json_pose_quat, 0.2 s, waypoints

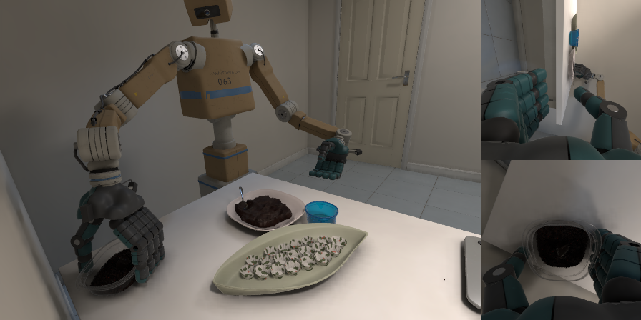R 446 -736 33, 14 -15 -98, 76 65 1, 129, tips 0 -79 181, 43 76 184, 14 76 184, -14 76 184, -43 76 184. L 549 46 26, 10 -97 -21, 3 -20 98, 53, tips 0 41 181, 43 -38 184, 14 -38 184, -14 -38 184, -43 -38 184. Camera 971 -837 403, -68 66 -33, 72 69 -8
{"right": {"position": [0.446, -0.736, 0.033], "rotation": [0.096, 0.414, 0.904, -0.039], "gripper": 0.129, "thumb": [0.000, -0.079, 0.181], "index": [0.043, 0.076, 0.184], "middle": [0.014, 0.076, 0.184], "ring": [-0.014, 0.076, 0.184], "little": [-0.043, 0.076, 0.184]}, "left": {"position": [0.549, 0.046, 0.026], "rotation": [0.630, 0.775, 0.043, 0.031], "gripper": 0.053, "thumb": [0.000, 0.041, 0.181], "index": [0.043, -0.038, 0.184], "middle": [0.014, -0.038, 0.184], "ring": [-0.014, -0.038, 0.184], "little": [-0.043, -0.038, 0.184]}}

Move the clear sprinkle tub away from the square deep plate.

{"right": {"rotation": [0.096, 0.415, 0.904, -0.042], "gripper": 0.132, "index": [0.043, 0.077, 0.184], "middle": [0.014, 0.077, 0.184], "ring": [-0.014, 0.077, 0.184], "little": [-0.043, 0.077, 0.184]}, "left": {"gripper": 0.054, "thumb": [0.000, 0.041, 0.180], "middle": [0.014, -0.038, 0.183], "ring": [-0.014, -0.038, 0.183], "little": [-0.043, -0.038, 0.183]}}
